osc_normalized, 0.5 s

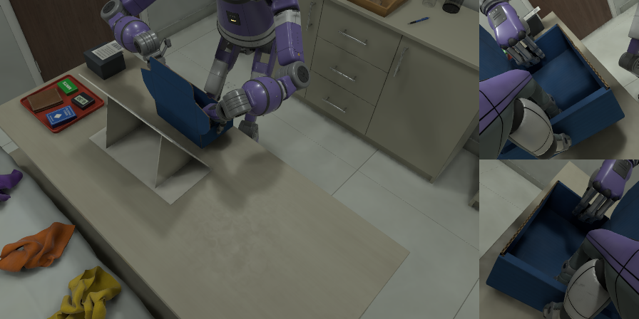R 441 -46 76, 0 0 -100, 39 92 0, 5, tips 15 22 123, 21 42 123, 5 43 123, -12 47 120. L 508 152 82, 0 0 -100, 30 96 0, 5, tips 15 -35 124, 20 -55 125, 4 -56 125, -13 -56 122. Base. Camera 1387 608 1121, -59 -24 -77, -41 91 3

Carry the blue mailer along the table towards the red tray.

[0.000, 0.000, 0.000, 0.000, 0.000, 0.000, 1.00, 0.000, 0.000, 0.000, 0.000, 0.000, 0.000, 0.000, 0.000, 0.000, 0.000, 0.000, 0.000, 0.000, 0.000, 0.000, 0.000, 0.000, 0.000, 1.00, 0.000, 0.000, 0.000, 0.000, 0.000, 0.000, 0.000, 0.000, 0.000, 0.000, 0.000, 0.000, -0.025, -0.244, 0.032]
